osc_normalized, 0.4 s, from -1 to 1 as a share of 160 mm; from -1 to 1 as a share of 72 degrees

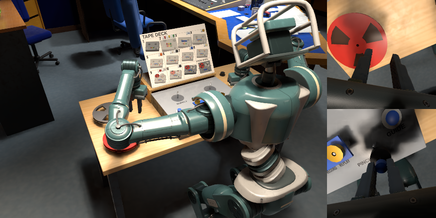R 289 -121 140, 0 -1 -100, -27 -96 1, 19. L 350 399 178, 0 0 -100, -65 -76 0, 32. Base. Camera -533 657 838, 74 -33 -59, -42 -91 -2

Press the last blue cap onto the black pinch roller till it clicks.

[-0.006, 0.008, -0.026, 0.001, -0.001, 0.003, 1.00, 0.000, 0.000, 0.000, 0.000, 0.000, 0.000, 0.42, 0.000, 0.000, 0.000]
